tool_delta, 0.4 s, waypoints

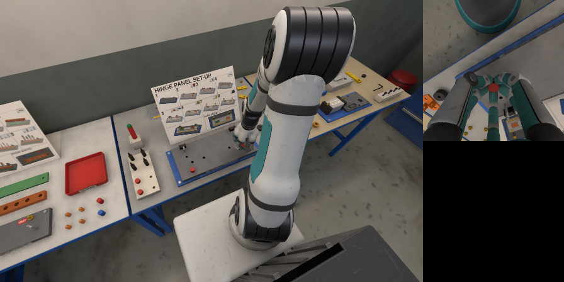R 149 741 484, -1 100 -1, -50 0 86, 17, tips 0 -16 146, 15 -5 146, 10 14 146, -10 13 146, -15 -5 147. Base. Head -23 55. Camera 825, 0 82 57, 100 0 0

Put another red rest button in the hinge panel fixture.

R478497504500498500485t500508495i488504493m493490493r507490493l513505492 B500500500 E501499
